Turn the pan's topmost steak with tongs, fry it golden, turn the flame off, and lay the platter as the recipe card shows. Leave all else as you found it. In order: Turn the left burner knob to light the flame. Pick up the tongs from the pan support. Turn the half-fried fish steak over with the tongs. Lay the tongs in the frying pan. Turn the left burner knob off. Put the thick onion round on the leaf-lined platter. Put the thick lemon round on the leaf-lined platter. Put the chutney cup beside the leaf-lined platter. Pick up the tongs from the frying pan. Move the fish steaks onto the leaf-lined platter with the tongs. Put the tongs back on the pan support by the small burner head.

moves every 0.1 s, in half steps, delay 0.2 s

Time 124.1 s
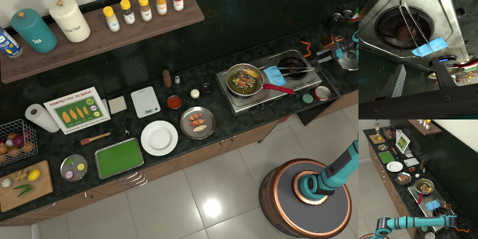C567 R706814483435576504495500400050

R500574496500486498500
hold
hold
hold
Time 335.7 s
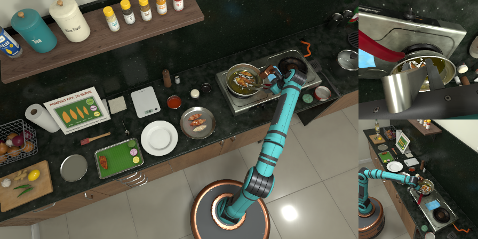C567 R620814428472592527430500429028

R484510513
R477502520
R474498523
R473496524
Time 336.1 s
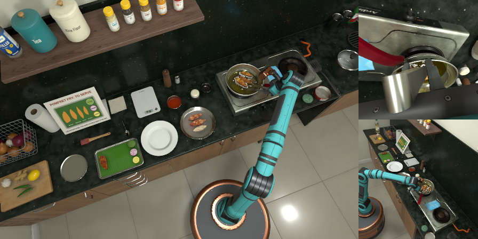C567 R619818429473592527429500429028

R475496525
R472496525
R473498524
R480498517
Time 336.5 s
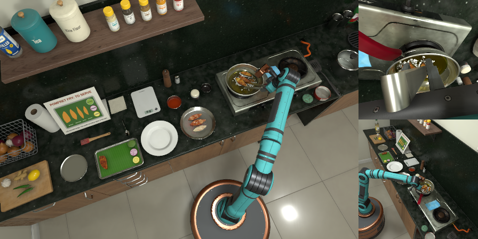C567 R615818434473592527429500429028

R490496507
hold
hold
hold
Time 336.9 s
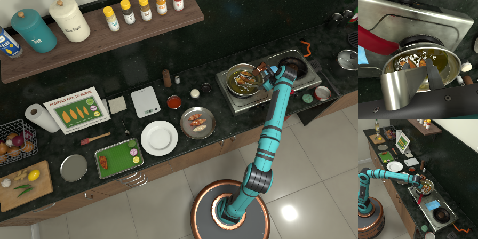C567 R612818437473592527429500429028

hold
R499498499501500499490
hold
R497498497500500500490
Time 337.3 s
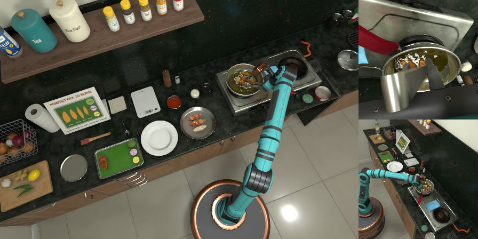C567 R612818437473592527429500429026

R499496496500500500490
R500486497500500500490
R501464496
R501436496
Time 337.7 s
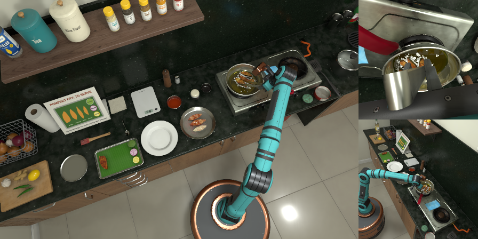C567 R612818437473592527429500429023

R501412496
R490400490
R469402477501502501500
R435416457503504500500
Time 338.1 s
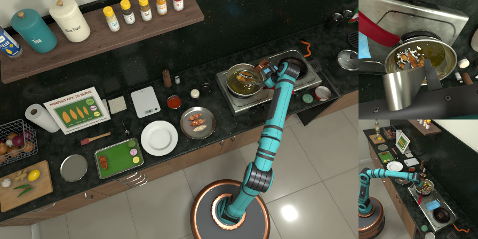C567 R612808436473593527429500429023

R397434436503506500500
R367458422500508500500
R350476413501508501500
R346490412501508501500
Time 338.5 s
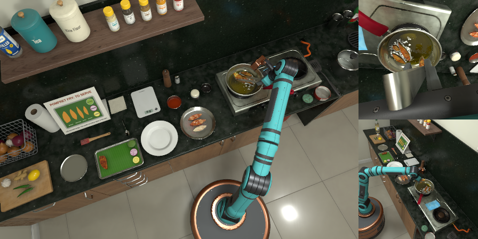C567 R601795430474592528428501431023

R346500410501508501500
R346506411500508503500
R344510411499508502500
R344512412500508503500
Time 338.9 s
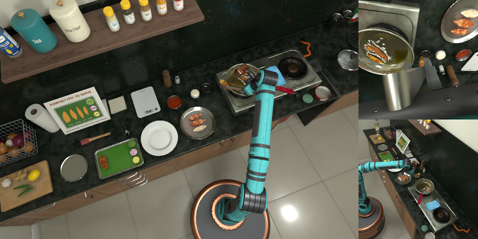C567 R576794416476592530424501435023

R344514412502508501500
R346516411502508501500
R346516411502508501500
R346516412500508503500
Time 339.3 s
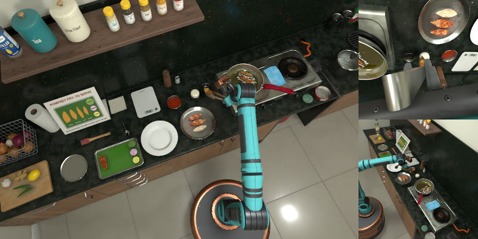C567 R550797401477592531421501439023

R344514411500508503500
R344514412500506503500
R344514412499506502500
R344516412499506502500
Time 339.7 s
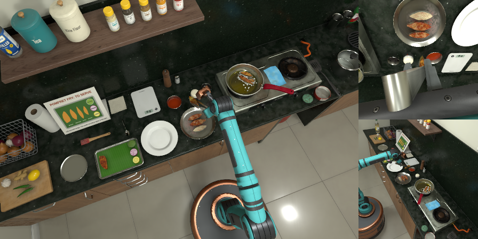C567 R524800387479592532418501443023

R344516413499508502500
R344516413501508503500
R345514412501508503500
R345516412500508504500
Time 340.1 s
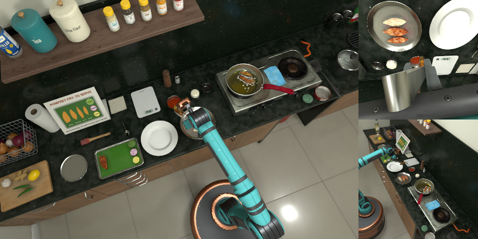C567 R499803373481593533416502446023

R345516413498508503500
R343516412499508502500
R343516412499508502500
R343516413499508502500
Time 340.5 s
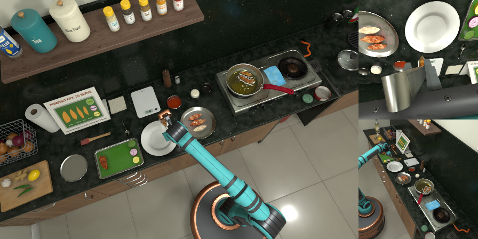C567 R473806359482592534413501451023

R344516414499508502500
R344516414499506502500
R345516412499506502500
R345516412499508502500
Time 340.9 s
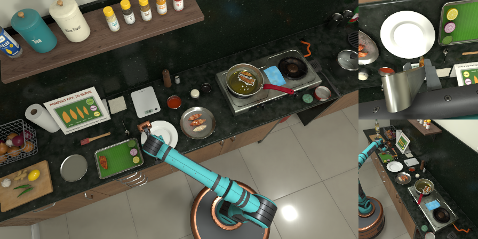C567 R448809344484592535411501455023

R345518412499508502500
R346520414500508500500
R349528416500508500500
R355542421502508501500
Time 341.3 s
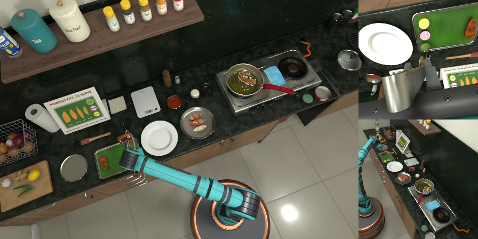C567 R422812330485592535409501459023

R365564425499506502500
R375586430499506502500
R384606435499506502500
R409596447
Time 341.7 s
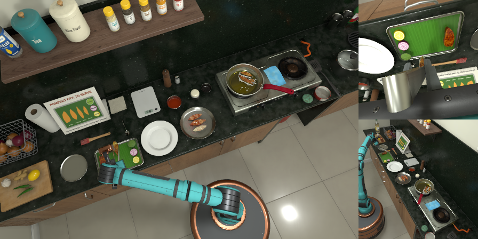C567 R398820317487592536407501463023

R446562467
R480524486
hold
hold
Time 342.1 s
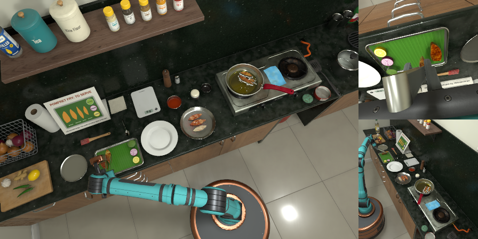C567 R383834309487592536406501465023

hold
hold
hold
R504496500
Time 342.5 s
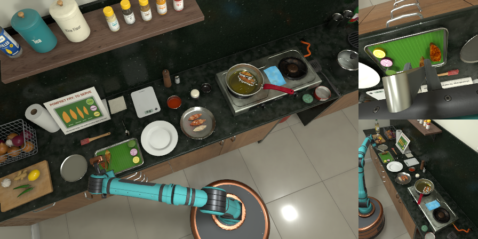C567 R383835309487592536406500465023

R507496498
hold
hold
hold
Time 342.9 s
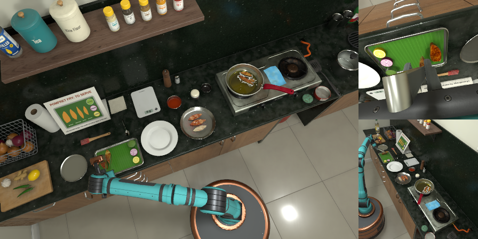C567 R383835309487592536406500465023

R507526494
R508552490
R509564488
R505552491
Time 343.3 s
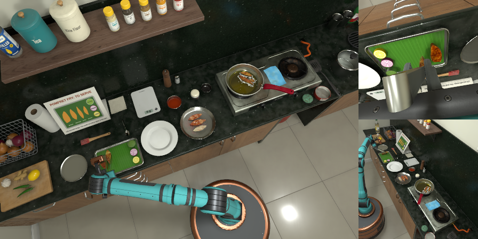C567 R384837309487592536406500466023

R504540495
R503534499
R503522499
hold
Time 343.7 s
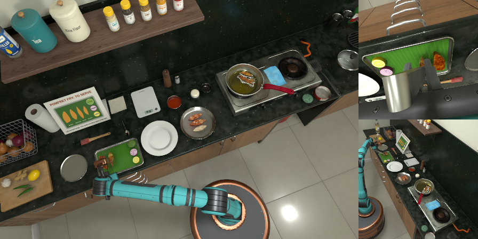C567 R385846308487592536406500466023

hold
hold
hold
R503496499502500501509
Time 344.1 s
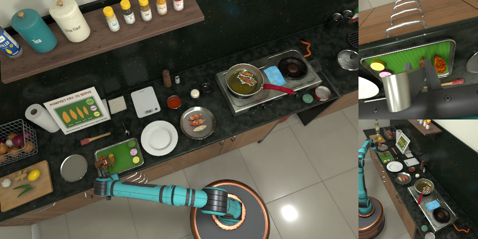C567 R385849308487592536406500465023

hold
R503496499502500501509
R501492498500500500509
R501476498500500500509
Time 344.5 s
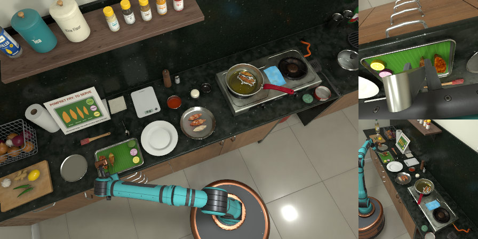C567 R385849308487592537406500465024

R503456499500500500509
R506426500
R515402506
R544386520501498503500
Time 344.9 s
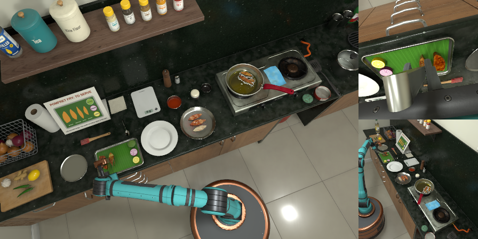C567 R385845308487592536406501465024

R577382539501496503500
R611392556500494500500
R628408568500492500500
R639436573500492500500
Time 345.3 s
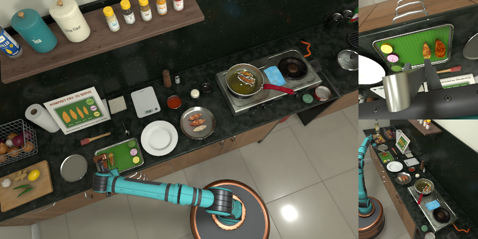C567 R392827312486592536407500464023

R645458578502492501500
R652472581503490499500
R654478582503490499500
R656480583501490498500
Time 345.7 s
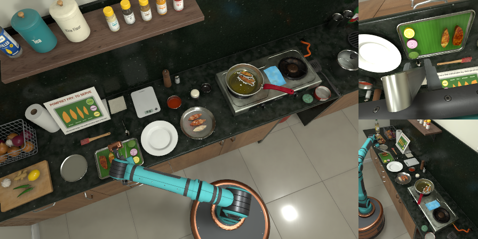C567 R415817325484592535409499460023

R657480585500492500500
R656482585500492500500
R657482584503490499500
R657482584503490499500
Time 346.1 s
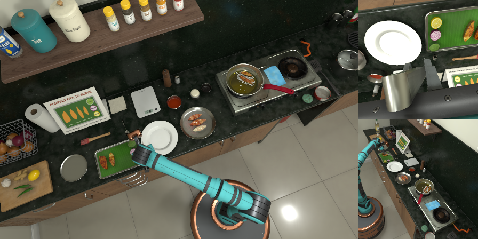C567 R440814339482592534411500454023

R657482585503490499500
R657482584501492498500
R657482585501492498500
R657482585501490498500
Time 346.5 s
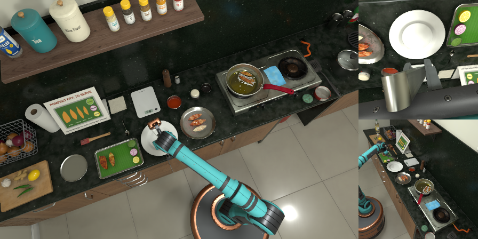C567 R466812353480592533414499449023

R657482585503490499500
R656482586503490499500
R657482585501492498500
R654482587501492498500
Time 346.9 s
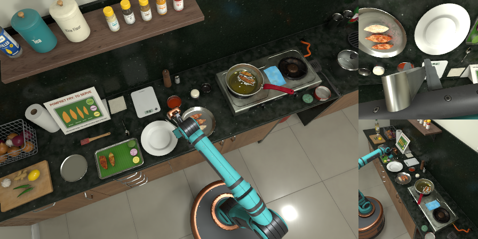C567 R491809367478592532417499444023

R654482587501492498500
R654482587501490498500
R657482587501490498500
R658484586501490498500
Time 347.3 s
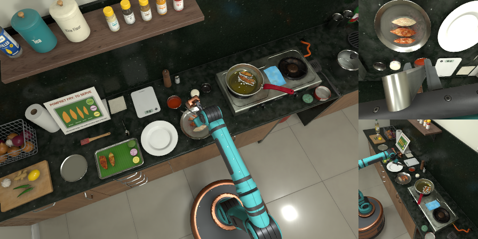C567 R517807382476592531420499440023

R656482586501492498500
R656484587501492498500
R655482586501492498500
R657484588500490497500
